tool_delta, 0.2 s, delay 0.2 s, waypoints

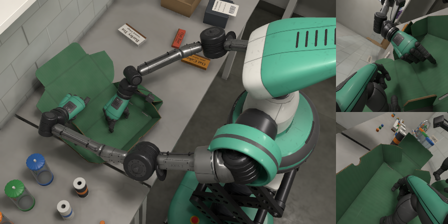R -112 1304 726, 0 100 0, -63 0 -78, 48, tips 15 1 125, 16 86 126, 6 44 74, -10 41 66, -21 39 60. L -257 1223 727, -9 92 37, -60 25 -76, 24, tips 16 -19 106, 17 -74 108, 6 -43 74, -10 -40 66, -22 -39 59. Base. Camera 1321, 5 85 52, 100 -6 0

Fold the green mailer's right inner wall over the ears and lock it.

R500500515505500500508t500501500i499512499m500500500r500500500l500500501 L516505509500500500500t500500500i500500500m500500500r500500498l500500500 B500500501
